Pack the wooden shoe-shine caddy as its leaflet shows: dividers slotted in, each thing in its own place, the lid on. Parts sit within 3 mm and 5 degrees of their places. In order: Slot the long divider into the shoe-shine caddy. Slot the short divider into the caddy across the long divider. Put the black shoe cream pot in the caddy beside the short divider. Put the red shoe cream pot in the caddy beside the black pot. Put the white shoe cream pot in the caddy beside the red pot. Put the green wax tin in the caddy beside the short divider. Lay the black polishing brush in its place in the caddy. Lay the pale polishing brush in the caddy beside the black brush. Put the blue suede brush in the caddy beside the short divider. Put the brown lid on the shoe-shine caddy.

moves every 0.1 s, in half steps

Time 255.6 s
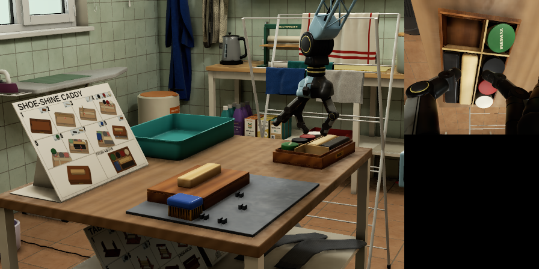C513 R589614755499600500414499551040t500467676i530625657m500531678r470624657e626463683

R419498393498474499500
R419498393500470500500
R417500392500468500500
R417500392498466499500
R417500392498464499500
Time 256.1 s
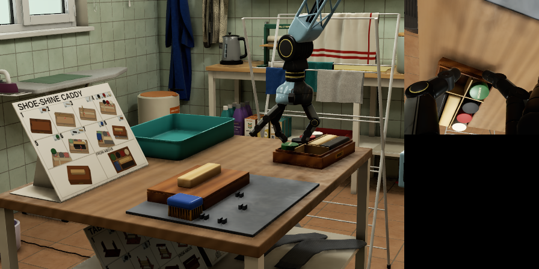C513 R569614728500600500404500526041t500467676i530625657m500531678r470624657e620458671

R419498395499462502500
R419500393499462502500
R419500393498460499500
R417500392498460499500
R417500392500458500500e466502465
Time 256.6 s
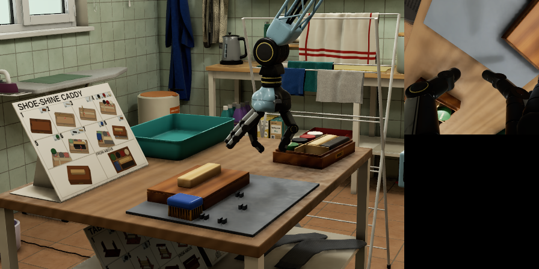C513 R548614701500600499400500492041t500467676i530625657m500531678r470624657e614457662

R419500395499458502500e466504465
R417500392499458502500
R417502392498460499500
R419500393500460500500
R419500395500460500500
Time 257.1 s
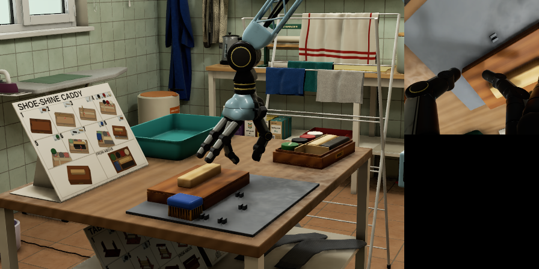C513 R527614674501600500410501456041t500467676i530625657m500531678r470624657e604460653

R419500393499460502500
R417500392499462502500
R417500392499464502500
R420500391498468499500
R419500395500470500500
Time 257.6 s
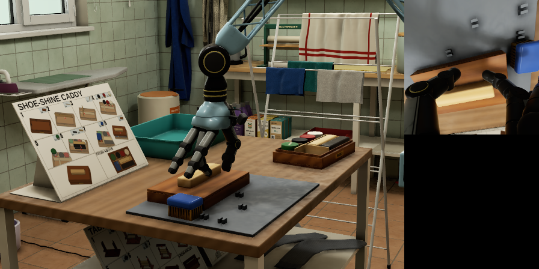C513 R507614646501600500428501430041t500467676i530625657m500531678r470624657e593465646

R419500395499472502500
R420500395499474502500
R426502404499478502500
R442508424499486502500
R461510448499492502500
